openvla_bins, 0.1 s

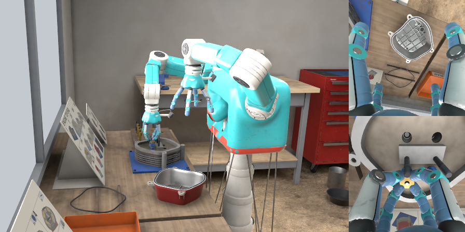R -104 100 1688, -3 97 25, -56 19 -81, 13, tips 0 -13 122, 13 0 122, 0 14 122, -13 0 122. L 64 -29 1362, -2 97 26, 96 9 -25, 126, tips 0 73 123, 73 0 123, 0 -73 123, -73 0 123. Base. Camera 1469, 3 -96 -26

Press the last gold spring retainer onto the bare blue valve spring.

128 125 127 128 128 128 1 128 128 128 128 128 128 128 128 128 128 128 128 128 128 128 128 128 128 255 128 128 128 128 128 128 128 128 128 128 128 128 128 128 128
